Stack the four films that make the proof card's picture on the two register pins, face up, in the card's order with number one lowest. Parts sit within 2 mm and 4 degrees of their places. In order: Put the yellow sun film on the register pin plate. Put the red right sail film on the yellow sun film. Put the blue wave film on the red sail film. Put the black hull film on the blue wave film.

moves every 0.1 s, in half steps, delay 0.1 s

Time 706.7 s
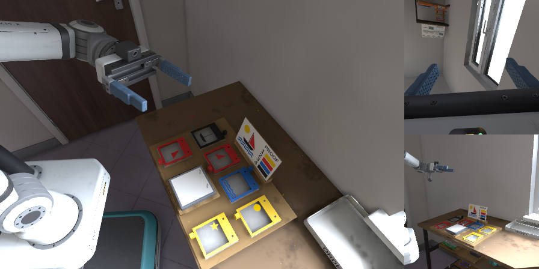C554 R488569324580507440557524579110e384534291

hold
B497500500
B488500500
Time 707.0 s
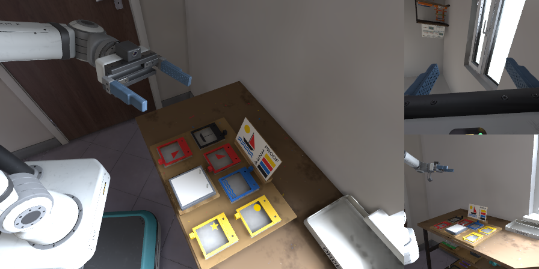C554 R488569324580507440557524579110e384534291

B476500500
B466500499
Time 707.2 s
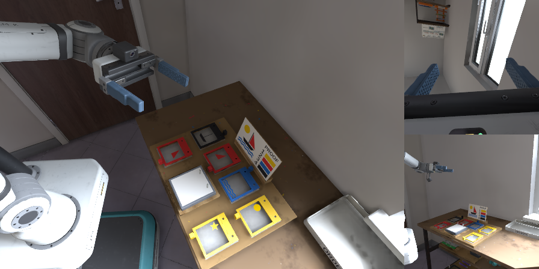C554 R485569324580507440557524579110e382534291

B458500499
B453500499
